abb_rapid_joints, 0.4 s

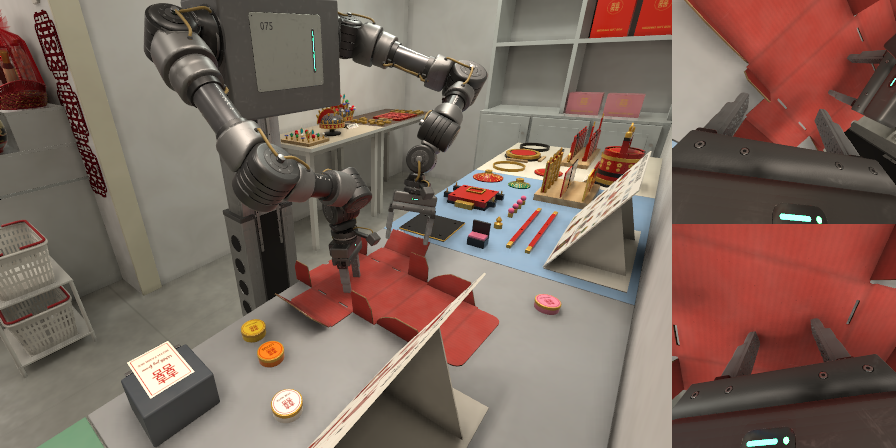R joints 51 5 -105 87 -65 -45 143, 347 -26 17, 13 2 -99, 42 -91 3, 70. L joints 68 28 -107 104 -50 -21 104, 421 115 118, 3 -28 -96, -80 -59 15, 90. Torso joints 930. Base. Camera 918 -626 577, -65 63 -43, 71 71 -4
T_ROB_R: MoveAbsJ [50.6,4.6,-105.0,87.0,-65.5,-45.3,143.2], vmax, fine, tool0;
T_ROB_R: g_MoveTo 69.8;
T_ROB_L: MoveAbsJ [68.1,28.3,-106.9,104.0,-50.3,-20.8,104.2], vmax, fine, tool0;
T_ROB_L: g_MoveTo 89.9;
Set_torso [930.3];
Set_base [0.0,0.0,0.0];

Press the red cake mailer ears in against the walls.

T_ROB_R: MoveAbsJ [49.8,3.5,-105.9,84.4,-64.7,-46.0,142.6], vmax, fine, tool0;
T_ROB_R: g_MoveTo 70.5;
T_ROB_L: MoveAbsJ [68.5,25.9,-111.4,114.2,-56.0,-28.0,100.6], vmax, fine, tool0;
Set_torso [931.2];
